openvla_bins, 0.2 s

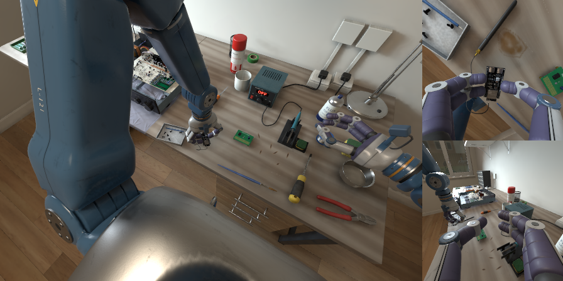R 299 -42 450, -56 -60 57, 82 -49 29, 19, tips 0 -18 145, 12 17 147, -12 18 147. L -23 -7 653, 3 49 87, 95 -29 14, 22, tips 0 21 129, 12 -17 130, -12 -18 130. Camera 606, -1 -52 -86

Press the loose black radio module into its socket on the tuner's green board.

128 128 128 128 128 128 38 128 128 128 128 128 128 128 128 128 127 97 130 133 131 130 14 128 128 128 128 128 128 128 128 128
